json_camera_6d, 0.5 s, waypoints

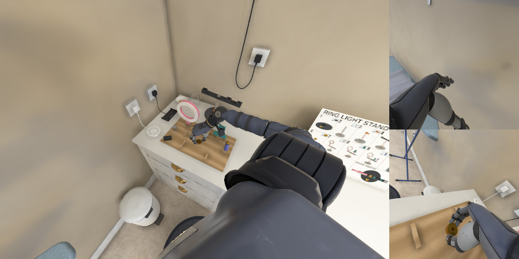R 26 69 767, 0 65 76, -99 9 -8, 24, tips 15 27 124, 24 66 125, 6 65 125, -10 43 56, -22 42 51. L -625 279 124, -35 -14 93, 89 -34 29, 96, tips 15 12 123, 21 -106 124, 4 -106 125, -13 -107 122, -28 -104 102. Base. Head -42 49. Camera 704, 0 -65 -76
{"right": {"position": [0.026, 0.069, 0.767], "rotation": [0.117, 0.755, -0.645, -0.993, 0.087, -0.079], "gripper": 0.024, "thumb": [0.015, 0.027, 0.124], "index": [0.024, 0.066, 0.125], "middle": [0.006, 0.065, 0.125], "ring": [-0.010, 0.043, 0.056], "little": [-0.022, 0.042, 0.051]}, "left": {"position": [-0.625, 0.279, 0.124], "rotation": [-0.276, -0.930, -0.242, 0.893, -0.341, 0.293], "gripper": 0.096, "thumb": [0.015, 0.012, 0.123], "index": [0.021, -0.106, 0.124], "middle": [0.004, -0.106, 0.125], "ring": [-0.013, -0.107, 0.122], "little": [-0.028, -0.104, 0.102]}, "base": [0.000, 0.000, 0.000], "head": [-0.732, 0.863]}

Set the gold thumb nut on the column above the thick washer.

{"right": {"position": [0.081, -0.109, 0.741], "rotation": [-0.249, 0.736, -0.630, -0.968, -0.193, 0.157], "gripper": 0.009, "thumb": [0.016, 0.039, 0.120], "index": [0.023, 0.058, 0.123], "middle": [0.006, 0.059, 0.123], "ring": [-0.010, 0.043, 0.056], "little": [-0.022, 0.042, 0.051]}, "left": {"position": [-0.624, 0.278, 0.124], "rotation": [-0.276, -0.930, -0.242, 0.893, -0.341, 0.293], "gripper": 0.096, "thumb": [0.015, 0.012, 0.123], "index": [0.021, -0.106, 0.124], "middle": [0.004, -0.106, 0.125], "ring": [-0.013, -0.107, 0.122], "little": [-0.028, -0.104, 0.102]}, "base": [0.000, 0.000, 0.000], "head": [-0.731, 0.863]}
